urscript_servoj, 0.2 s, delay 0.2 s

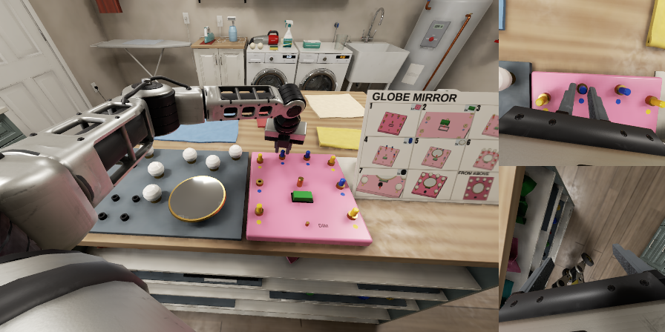R joints 123 109 -118 137 -103 95 -121, 273 -402 1016, 15 -8 -98, -50 -87 0, 110. L joints 83 29 -90 75 67 -76 65, 599 173 969, 33 9 -94, 26 -96 0, 24. Torso joints 472. Base. Head 28 43. Camera 114 39 1351, 65 34 -68, 47 -88 0
servoj([2.1389, 1.9105, -2.0537, 2.3956, -1.8016, 1.6512, -2.1190]) # right
rq_move(0) # right
servoj([1.4436, 0.5066, -1.5713, 1.3157, 1.1608, -1.3225, 1.1329]) # left
rq_move(200) # left
set_torso([0.472])
set_base([0.000, 0.000, 0.0000])
set_head([0.4888, 0.7490])

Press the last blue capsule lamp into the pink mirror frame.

servoj([2.1395, 1.9102, -2.0522, 2.3950, -1.7998, 1.6528, -2.1195]) # right
servoj([1.4995, 0.7590, -1.5782, 1.6196, 1.1916, -1.3728, 1.1780]) # left
rq_move(187) # left
set_base([0.000, 0.000, 0.0003])
